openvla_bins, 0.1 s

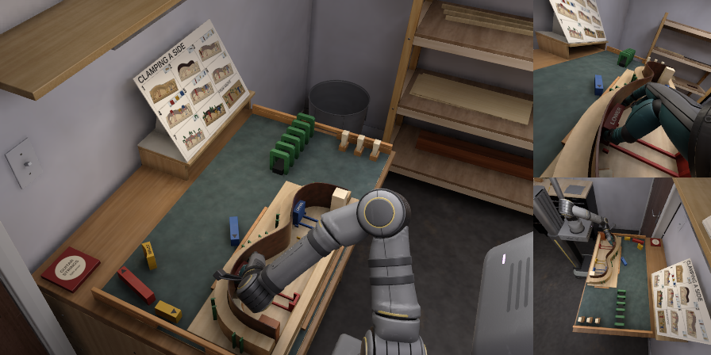R -57 234 1217, -40 39 83, 48 -68 56, 32, tips 12 8 105, 13 66 105, 5 38 53. Base. Camera 1105, 1 -72 -69

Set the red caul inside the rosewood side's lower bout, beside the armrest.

128 129 129 128 128 127 52 128 128 128 128 128 128 128 128 128 128 128 128
